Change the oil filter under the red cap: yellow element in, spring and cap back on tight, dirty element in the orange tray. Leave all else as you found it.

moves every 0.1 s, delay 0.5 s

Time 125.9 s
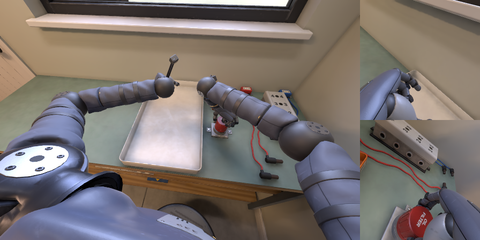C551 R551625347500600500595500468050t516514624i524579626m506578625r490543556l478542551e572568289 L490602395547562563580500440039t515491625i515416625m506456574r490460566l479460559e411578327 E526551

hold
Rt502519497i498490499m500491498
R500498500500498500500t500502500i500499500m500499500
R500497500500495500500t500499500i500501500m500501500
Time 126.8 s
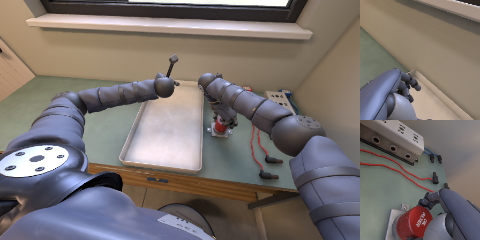C551 R551625347500600501588501452052t516513625i524580626m505580626r490543556l478542551e567565291 L490602395547562563580500440039t515491625i515416625m506456574r490460566l479460559e411578327 E526551

R501501499500448500500t499500500r500499506l501499505
R500501499500447500500t500502500l500499504
R499501499500447500500r500500504l500500503
R499501499500447500500i499500500r500500502
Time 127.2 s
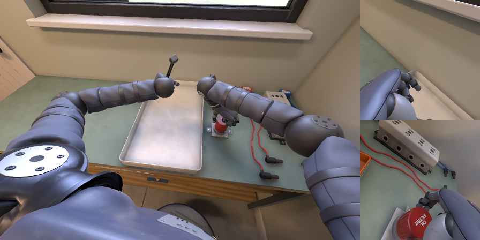C551 R551624347500600501599500487063t516508625i524585626m505585626r490542557l478541552e573564289 L490602395547562563580500440039t515491625i515416625m506456574r490460566l479460559e411578327 E526551

R500500500500447500500r500500502l500500502e537491475
R501500500500447500500
R500500500500451501500e525491479
R500501500499455501500r500499501
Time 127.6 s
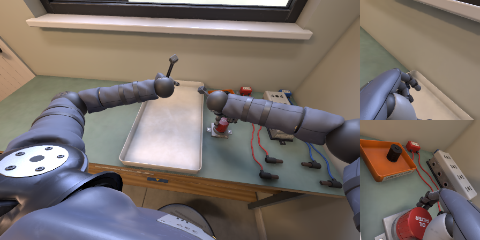C551 R551625347500600500578500562067t515506625i524587626m506587626r490541563l479539557e591560283 L490602395547562563580500440039t515491625i515416625m506456574r490460566l479460559e411578328 E526551

R501500501500460501500
R501500501500467501500
R501499501500470500500
R501499501500471500500
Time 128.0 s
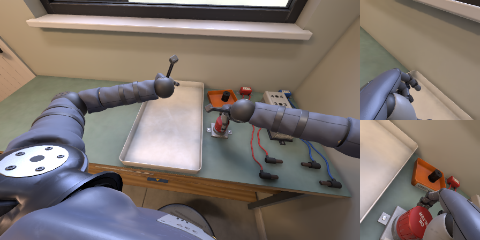C551 R551626347501600500510500600067t515506625i523588626m506587626r490541565l478539559e606556273 L490602395547562563580500440039t515491625i515416625m506456574r490460566l479460559e411578328 E526551

R500500501500470500500
R500500501500469500500e497532500
R500500500500468500500
R500501499500464500500
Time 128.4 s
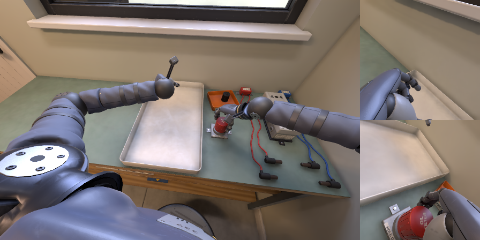C551 R551626347500600500454500589067t515506625i523588626m506587626r490540566l478539560e612553268 L490603395547562563580500440039t515491625i515416625m506456574r490460566l479460559e411578327 E526551

R500499500500457500500
R499501500500452500500
R499500500500448500500
R499500500500450500500
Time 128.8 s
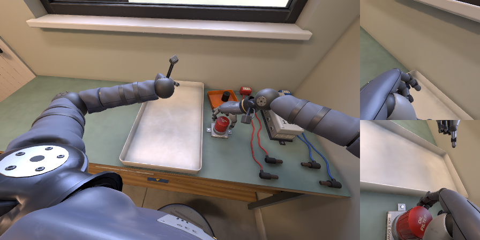C551 R551625347501600500420501560067t515506625i523588626m506587626r490540566l478539560e611559268 L490602395547562563580500440039t515491625i515416625m506456574r490460566l479460559e411577328 E526551

R500499500500458499500
R500499500501470499500
R501499500501485499500
hold
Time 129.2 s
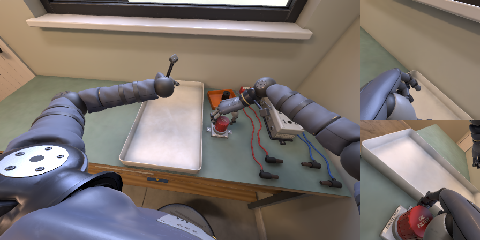C551 R551625347500600500400500498066t515506625i523588626m506587626r490540566l478539560e601567276 L490601395547562563580500440039t515491625i515416625m506456574r490460566l479460559e411578328 E526551

hold
R501501500500500499500
Rt500504500i500497500m500495500
hold
